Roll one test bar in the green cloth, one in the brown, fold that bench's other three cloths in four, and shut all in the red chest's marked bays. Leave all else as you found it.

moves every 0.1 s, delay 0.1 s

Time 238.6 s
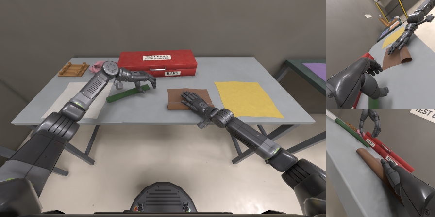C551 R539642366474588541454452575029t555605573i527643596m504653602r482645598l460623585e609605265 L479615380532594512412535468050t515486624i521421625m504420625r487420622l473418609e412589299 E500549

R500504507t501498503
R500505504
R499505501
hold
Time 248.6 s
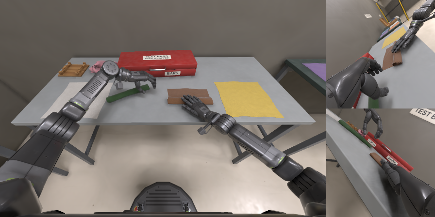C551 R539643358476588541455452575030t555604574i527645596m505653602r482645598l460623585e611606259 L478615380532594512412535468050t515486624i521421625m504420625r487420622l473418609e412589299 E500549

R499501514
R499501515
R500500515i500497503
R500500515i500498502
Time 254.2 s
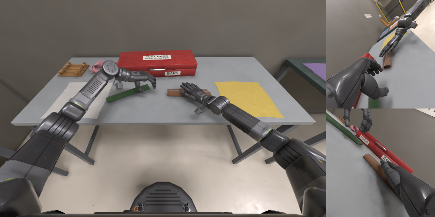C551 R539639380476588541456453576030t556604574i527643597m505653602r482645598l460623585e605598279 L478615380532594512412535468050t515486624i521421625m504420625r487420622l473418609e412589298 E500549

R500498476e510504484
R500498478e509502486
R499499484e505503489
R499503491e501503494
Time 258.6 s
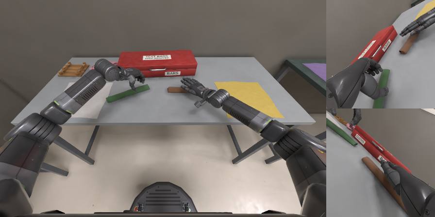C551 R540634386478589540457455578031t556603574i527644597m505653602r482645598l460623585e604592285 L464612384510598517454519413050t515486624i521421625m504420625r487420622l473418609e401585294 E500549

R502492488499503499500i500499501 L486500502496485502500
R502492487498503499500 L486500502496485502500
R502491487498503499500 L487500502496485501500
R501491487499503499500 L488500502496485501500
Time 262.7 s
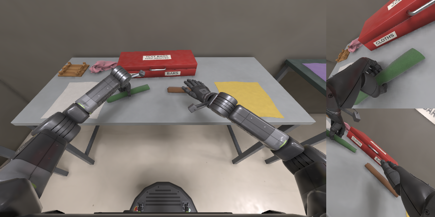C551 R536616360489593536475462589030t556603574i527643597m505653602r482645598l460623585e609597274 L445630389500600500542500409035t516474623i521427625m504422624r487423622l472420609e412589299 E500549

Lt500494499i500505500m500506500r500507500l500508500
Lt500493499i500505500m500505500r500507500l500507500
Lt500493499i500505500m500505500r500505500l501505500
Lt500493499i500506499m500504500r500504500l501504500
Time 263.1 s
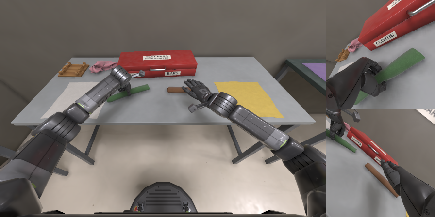C551 R536616360489593536475462589030t556603574i527643597m505653602r482645598l460623585e609597274 L445630389500600500542500409025t516470623i521431625m504429624r487430622l472429609e412589299 E500549

Lt500492498i499507499m500503500r500504500l500504500
Lt501491498i499508499m500503500r500504500l500503500
hold
Lt501490497i500509498m500503499l500502500
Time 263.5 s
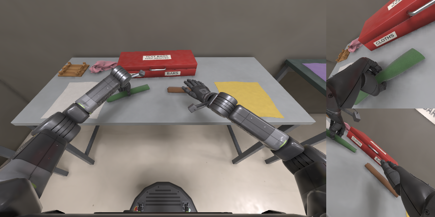C551 R536616360489593536475462589030t556603574i527643597m505653602r482645598l460623585e609597274 L445630389500600500542500409024t516470623i521431625m504432625r487433622l472433609e412589299 E500549

Lt501489497i500509498m500503499r500504499l500502500
hold
hold
hold
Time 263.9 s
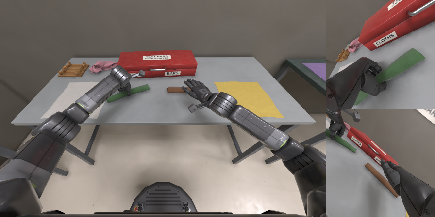C551 R536616360489593536475462589030t556603574i527643597m505653602r482645598l460623585e609597274 L445630389500600500542500409024t516471624i521432625m504433624r487434622l472435609e412589299 E500549

hold
hold
Li500509498
hold
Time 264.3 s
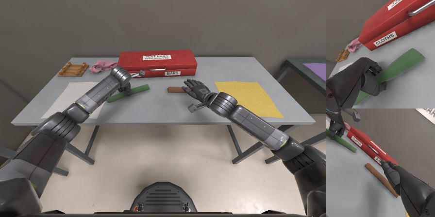C551 R536616360489593536475462589030t556603574i527643597m505653602r482645598l460623585e609597274 L445630389500600500542500409023t516471624i521432625m504433624r487435622l472436609e412589299 E500549

hold
Lm500503500
L502499501t500488497
L505499503501502500500
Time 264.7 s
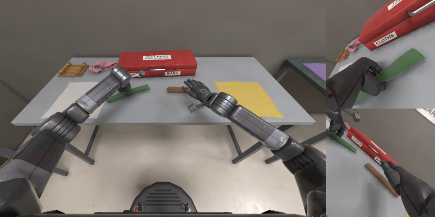C551 R536616360490593536475462589030t556603574i527643597m505653602r482645598l460623585e609597274 L445630389500600500542500409023t516471624i521432625m504434625r487435622l472436609e412589299 E500549

L511499505501504500500t500487497l500501500
L514499507501504501500
L517499509502505501500i500509498
L518499509503507501500m501503499l500501500
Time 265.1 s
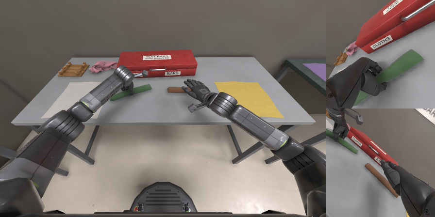C551 R536616360490593536475462589030t556603574i527643597m505653602r482645598l460623585e610597274 L449630392500600502537502407023t515471624i521433625m504434625r487436622l472436609e416589300 E500549

L517499509502507501500r501503499
L515499510502506501500
L514499510503506500500t501486496m500503499
L513499511503507500500i499509498
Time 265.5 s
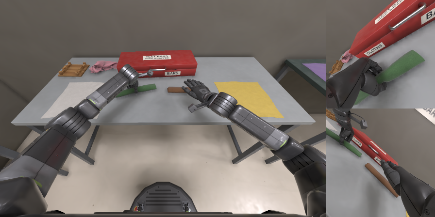C551 R536616360490593536475462589030t556603574i527643597m505653602r482645598l460623585e609597274 L456630396498600504528505404024t515472624i521433626m504434625r488435622l472437609e421588303 E500549

L512499512503508501500r500502499e509494506
L512499513503508501500t502485496
L512499513503508500500
L512499513504508500500m500503499
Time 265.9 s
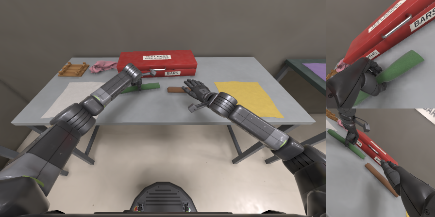C551 R536616360490593536475462589030t556603574i527643597m505653602r482645598l460623585e609597274 L462630402498600507517508402024t514472624i520433626m504434625r488436621l472437609e425585305 E500549

L509499512503507500500
L508499510503506500500
L506499507503505500500i500510497
L504500504502503500500
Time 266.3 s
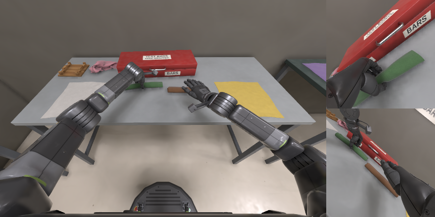C551 R536616360489593536475462589030t556603574i527643597m505653602r482645598l460623585e609597274 L466630407499599511506511401024t515472624i520433626m504434625r488436621l472437609e430583307 E500549

L501500502501501500500
hold
hold
hold
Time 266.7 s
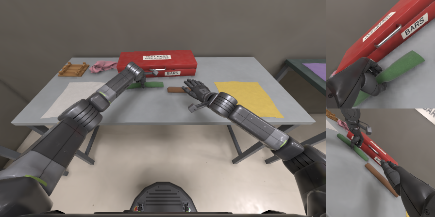C551 R536616360489593536475462589030t556603574i527643597m505653602r482645598l460623585e609597274 L466630408499599511504511401024t515472624i521433626m504434625r488436621l472437609e431583308 E500549

Lt502486497i500509498r500501500
Lt501491498i500506499m500501500r500499500l500497500
Lt501498500i500501500m500498500r500496500l500494500
Lt500503500i500499499m500497500r500495500l500492500
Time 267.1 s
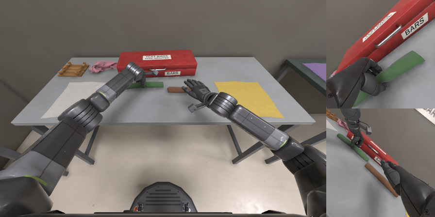C551 R536616360489593536475462589030t556603574i527643597m505653602r482645598l460623585e609597274 L466630408499599512504512401024t515472624i521432626m504434625r487435621l472436609e431583307 E500549

Li500499499
Lt501504500
Lt501506500i500497500m500497500r500497500l500496500
Lt501510500i500495500m500495500r500494500l500494500
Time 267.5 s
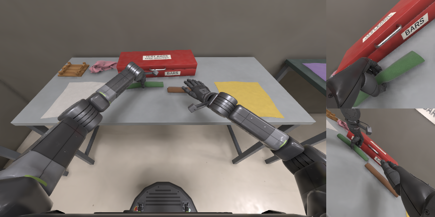C551 R536616360489593536475462589030t556603574i527643597m505653602r482645598l460623585e609597273 L466630408499599512504512401029t515475624i521431625m504430625r487430621l472428609e431583307 E500549

L499500498t501510501r500495500
Lt501509501
Lt500509501i500496500m500496500r500497500l500497500
Lt500511500i500494500m500494500r500495500l500495500
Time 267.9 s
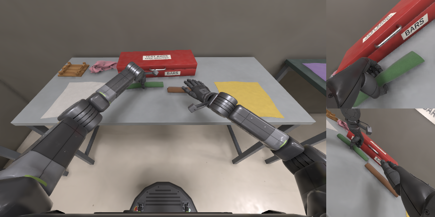C551 R536616360489593536475462589030t556603574i527643597m505653602r482645598l460623585e609597274 L467629408500599512504512401040t516481624i521426625m504426625r487425621l472423609e431583307 E500549

Lt500511500
Lt500509500
L499499498t500509500i500497500m500497500r500496500l500497500
L499492498r500497500
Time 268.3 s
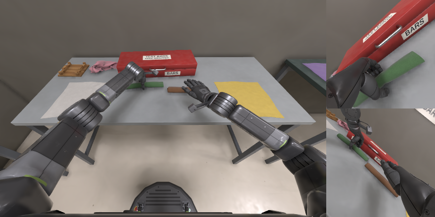C551 R536616360489593536475462589030t556603574i527643597m505653602r482645598l460623585e609597274 L467629408500599512504512401054t516489624i521421625m504420625r487420621l472418609e431583307 E500549

L499484497t500507499i500496500m500496500r500496500l500496500
L499476497t500499500r500497500
L498474494501501500500t499499500i500495500m500495500r500495500l501497500
L497476486502502500500t499498500
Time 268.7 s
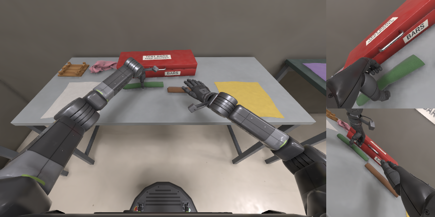C551 R536616360489593536475462589030t556603574i527643597m505653602r482645598l460623585e609597273 L467622407500599512504512401064t516495624i521416625m504416625r487416621l472414609e429581307 E500549

L495480475504504500500t500501500i500495500m500495500r500495500l500495499
L492483464506506500500t500502500i500496500m500496500r500496500e456510481
L490483454508507499500e450510475
L490485451508508499500t500504500i500496500m500496500r500496500l500497499
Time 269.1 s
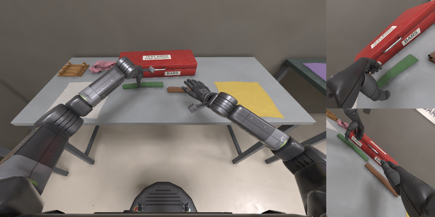C551 R536616360489593536475462589030t556603574i527643597m505653602r482645598l460623585e609597273 L464614395500598520498520402070t515496624i521411625m504411625r487410622l472409608e416584303 E500549

L491488454508508499500t500503500i500498500m500498500r500498500
L494492464506506499500t500505500i500495500m500495500r500495500l500495498
L496495477503504500500
L498497489501502500500
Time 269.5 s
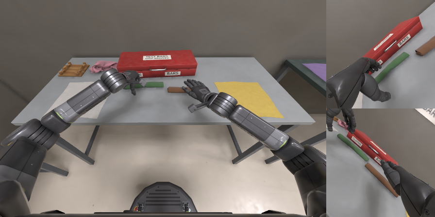C550 R536616360489593536475462589030t556603574i527643597m505653602r482645598l460623585e610597274 L462609379504595531489531406080t515500624i521406625m504406625r487405622l472404607e399588291 E500549

hold
hold
hold
hold
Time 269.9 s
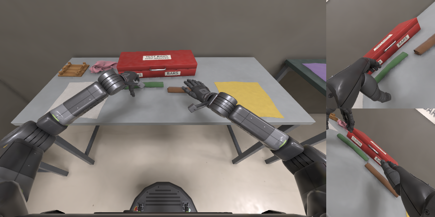C551 R536616360489593536475462589030t556603574i527643597m505653602r482645598l460623585e609597274 L461609377504595531488531406083t515502624i521405625m504405625r487404622l472403606e396588289 E500549

hold
L501499499
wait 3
B500499500
B500495500
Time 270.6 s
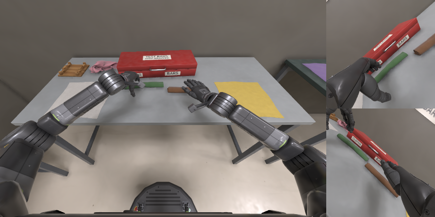C551 R536616360489593536475462589030t556603574i527643597m505653602r482645598l460623585e609597274 L461609377504595531488531406083t515502624i521405625m504405625r487404622l472403606e397588289 E500549

B500488500
B501479500
B501471500
B501464500
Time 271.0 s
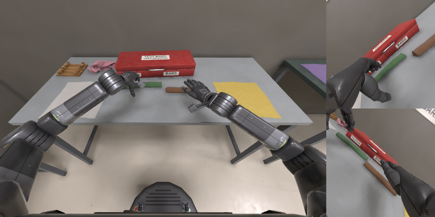C551 R537616360490593536475462589030t556603574i527643597m505653602r482645598l460623585e611597274 L462609377505595531488531406083t515502624i521405625m504405625r487404622l472403606e398588290 E500549

B502458500
B502452500
B502447500
B502443500
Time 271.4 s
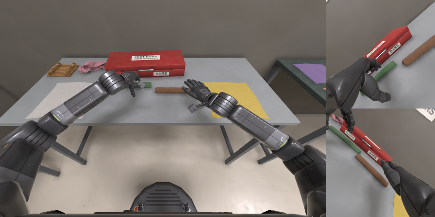C551 R537616360490593536475462589030t556603574i527643597m505653602r482645598l460623585e610597274 L462609377504595531488531406083t515502624i521405625m504405625r487404622l472403606e397588289 E500549

B502440500
B502438500
B502435501
B502434501
